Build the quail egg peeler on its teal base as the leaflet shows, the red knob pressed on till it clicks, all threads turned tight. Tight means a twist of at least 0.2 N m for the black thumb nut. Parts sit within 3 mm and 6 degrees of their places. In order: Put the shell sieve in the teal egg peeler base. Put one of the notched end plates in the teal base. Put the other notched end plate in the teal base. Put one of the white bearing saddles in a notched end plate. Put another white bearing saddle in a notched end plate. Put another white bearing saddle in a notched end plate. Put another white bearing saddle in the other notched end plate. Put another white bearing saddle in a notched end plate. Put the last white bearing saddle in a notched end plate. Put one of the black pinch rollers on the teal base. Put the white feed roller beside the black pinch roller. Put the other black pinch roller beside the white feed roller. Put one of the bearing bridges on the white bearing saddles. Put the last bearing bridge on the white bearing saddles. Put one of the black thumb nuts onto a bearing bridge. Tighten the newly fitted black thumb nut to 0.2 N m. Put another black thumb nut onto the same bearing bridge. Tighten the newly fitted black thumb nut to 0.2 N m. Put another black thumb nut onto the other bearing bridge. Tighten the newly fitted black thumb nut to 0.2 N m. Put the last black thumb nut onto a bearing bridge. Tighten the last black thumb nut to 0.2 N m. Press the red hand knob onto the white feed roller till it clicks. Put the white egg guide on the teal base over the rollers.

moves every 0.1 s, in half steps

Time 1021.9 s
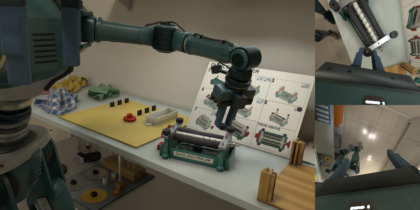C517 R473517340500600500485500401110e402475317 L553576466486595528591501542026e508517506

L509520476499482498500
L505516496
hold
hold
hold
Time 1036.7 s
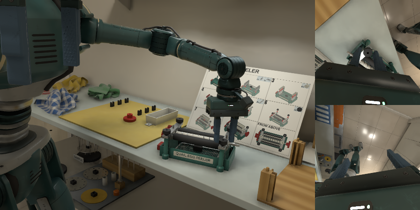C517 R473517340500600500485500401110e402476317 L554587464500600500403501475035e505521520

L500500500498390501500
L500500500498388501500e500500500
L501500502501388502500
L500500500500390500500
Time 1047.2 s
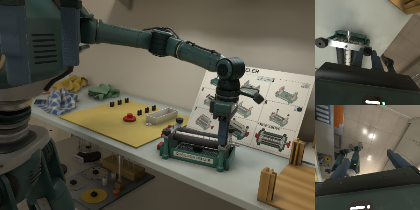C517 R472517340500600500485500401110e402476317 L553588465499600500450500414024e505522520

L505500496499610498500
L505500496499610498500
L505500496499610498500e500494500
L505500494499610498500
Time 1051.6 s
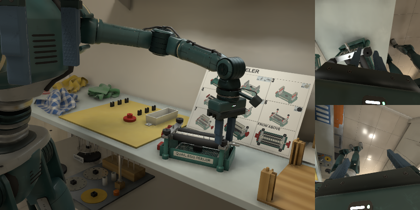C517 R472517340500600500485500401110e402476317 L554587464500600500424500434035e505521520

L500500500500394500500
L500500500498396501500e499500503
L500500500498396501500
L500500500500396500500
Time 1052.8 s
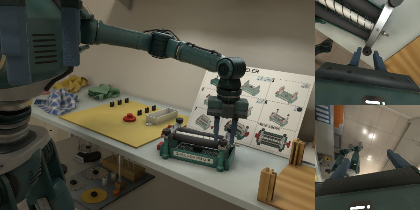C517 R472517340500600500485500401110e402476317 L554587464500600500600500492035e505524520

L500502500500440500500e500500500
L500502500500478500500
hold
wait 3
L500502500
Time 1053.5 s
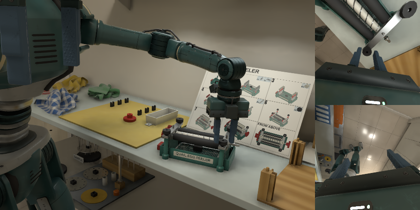C517 R473517340500600500485500401110e402476317 L554587464500600500599500510035e505524520

hold
hold
hold
L500500500500544500465
L500500500500590500500
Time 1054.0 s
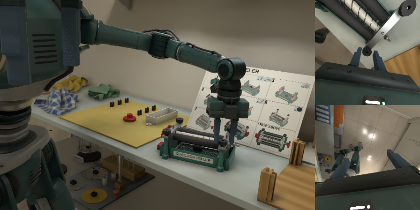C517 R473517340500600500485500401110e402476317 L554588464500600500600500506034e505524520

L498500501500606500500e501494502
L503500501499606498500
L504500501499608498500
L504500501499608498500
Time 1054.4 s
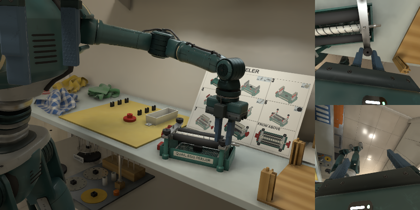C517 R472517340500600500485500401110e402476317 L553588464499600500568501427026e505523520

L504500501499608498500e501492502
L504500501500608500500
L506500498500608500500
L506500498499608498500
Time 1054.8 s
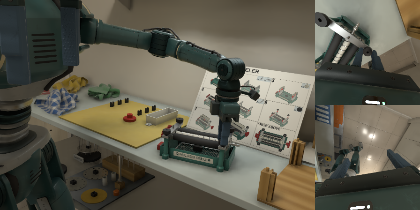C517 R472517340500600500485500401110e402476317 L553588464499600500494500400026e505523520

L506500498499608498500e502492499
L506500498499608498500
L505500496499608498500
L505500496499608498500
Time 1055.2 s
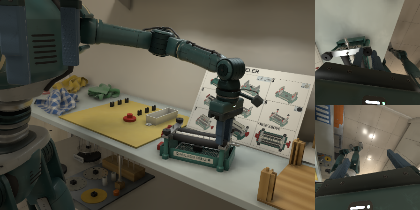C517 R472517340500600500485500401110e402476317 L553588465499600501430500428026e505522520

L505500496497608499500e503494497
L503500495497608499500
L503500495499608498500
L503500495500608500500
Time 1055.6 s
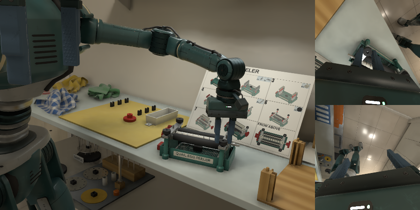C517 R473517340500600500485500401110e402476317 L553588465500600501401500510026e505521520

L503500495500610500500e499496498
L501500496498608501500
L501500496500608500500
L501500496500602500500e501494497
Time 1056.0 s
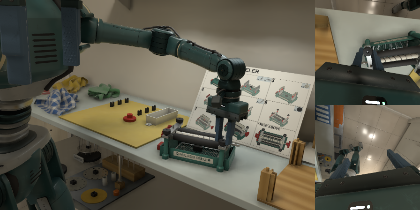C517 R473517340500600500485500401110e402476317 L554588465500600500438500579026e505521520

L501500496500564500500
L499500496500524500500
hold
hold
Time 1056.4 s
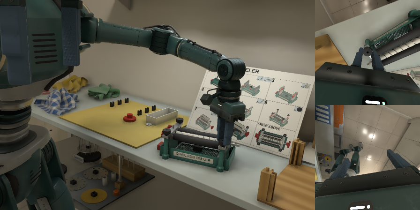C517 R473517340500600500485500401110e402476317 L554588465500600500463500593026e505520520

L499500496500534500500
L499500496500570500500
L499500498500582500500
L499500498500580500500
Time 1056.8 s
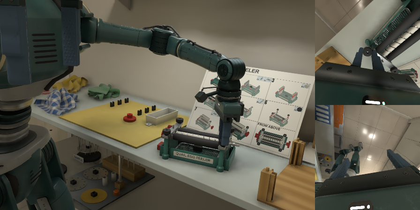C517 R472517340500600500485500401110e402476317 L554588464500600500502500600026e505521520

L499498498500552500500
hold
hold
hold
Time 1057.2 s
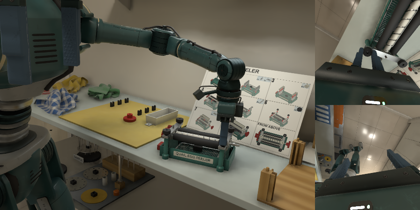C517 R473517340500600500485500401110e402476317 L553588464500600501524499597025e505521520

L501498497498524501500
L501498497500548500500e500492500
L499500498500556500500
L500500500500554500500
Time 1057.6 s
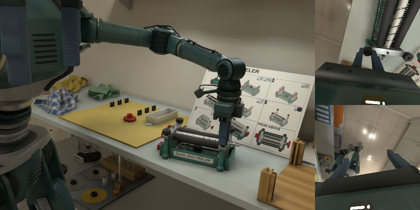C517 R473517340500600500485500401110e402476317 L554588464500600500549500587024e505520520

L500500500500536500500
hold
hold
L500500500500504500511
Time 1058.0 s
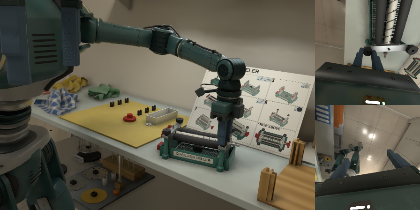C517 R473517340500600500485500401110e402476317 L554588464500600500561500579024e505520520

hold
hold
hold
hold
hold
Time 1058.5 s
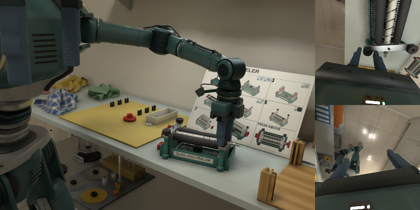C517 R473517340500600500485500401110e402476317 L554588464500600500563500578035e505520520

L497478505501492496536
L493458511501480491500
L488464523502462480500
L481482533503444470500
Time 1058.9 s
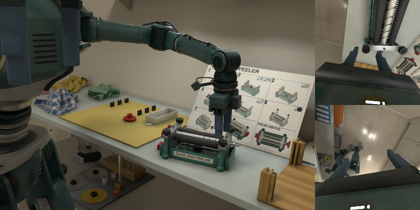C517 R473517340500600500485500401110e402476317 L552582467508600502550494587057e504517525

L476492539504436465500e481486548
L476494539504434465500e484486536
L476494539504432465500
L475496541504432465500
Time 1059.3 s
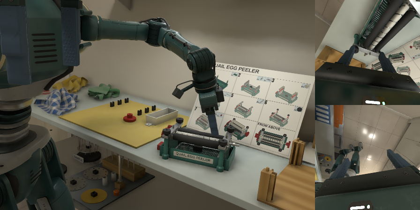C517 R472517340500600500485500401110e402476317 L547580475530594515500484599071e500515534

L472496544506432465500
L469496547506432465500
L464496553506432467500
L456496562508432466500
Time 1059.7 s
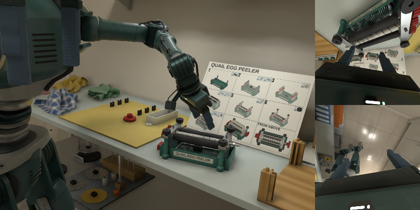C517 R473517340500600500485500401110e402476317 L540579486541583537448487585071e499517536

L448496570511432467500e497506505
L441496579512434471500e499482504
L434496585514442477500e497462511
L429498589516452483500e494460514
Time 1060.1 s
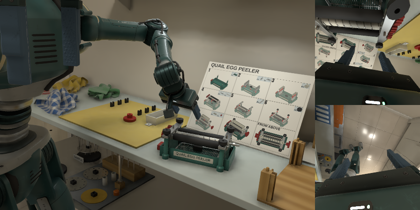C517 R473517340500600500485500401110e402476317 L527578502534570563414497551071e498514537

L428502591514460490500e485472528
L428506591513468494500e473492542
L427512590510476499500e462506552
L429516587508480500500
